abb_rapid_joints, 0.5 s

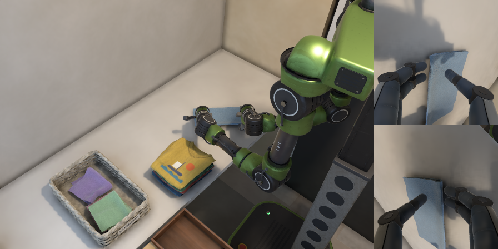R joints -50 -11 100 -72 -96 -87, 404 -113 862, 36 -38 -85, -58 62 -53, 30, tips 0 -24 146, 12 23 147, -12 23 147. L joints -11 -4 94 62 -40 113, 547 22 863, 36 -39 -85, 57 -62 53, 31, tips 0 25 146, 12 -24 147, -12 -23 147. Torso joints 687. Base. Camera -140 978 2050, 44 -54 -72, -77 -64 1
T_ROB_R: MoveAbsJ [-49.7,-10.6,100.3,-71.7,-96.0,-87.5], vmax, fine, tool0;
T_ROB_R: g_MoveTo 29.7;
T_ROB_R: Set_thumb [0.0,-24.0,145.7];
T_ROB_R: Set_index [11.5,22.8,146.5];
T_ROB_R: Set_middle [-11.5,22.9,146.7];
T_ROB_L: MoveAbsJ [-10.9,-4.1,94.1,61.7,-40.3,112.5], vmax, fine, tool0;
T_ROB_L: g_MoveTo 31.0;
T_ROB_L: Set_thumb [0.0,24.5,145.9];
T_ROB_L: Set_index [11.5,-23.6,146.6];
T_ROB_L: Set_middle [-11.5,-23.5,146.7];
Set_torso [686.5];
Set_base [0.0,0.0,0.0];

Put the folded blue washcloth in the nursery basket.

T_ROB_R: MoveAbsJ [-45.7,-11.1,111.1,-64.6,-97.3,-97.2], vmax, fine, tool0;
T_ROB_R: g_MoveTo 29.9;
T_ROB_R: Set_thumb [0.0,-24.1,145.7];
T_ROB_R: Set_index [11.5,22.9,146.5];
T_ROB_R: Set_middle [-11.5,23.4,146.7];
T_ROB_L: MoveAbsJ [-9.8,-1.1,99.5,52.9,-53.7,120.7], vmax, fine, tool0;
T_ROB_L: g_MoveTo 33.1;
T_ROB_L: Set_thumb [0.0,24.7,145.9];
T_ROB_L: Set_index [11.5,-24.9,146.6];
T_ROB_L: Set_middle [-11.5,-24.7,146.7];
Set_base [0.0,-0.1,0.0];
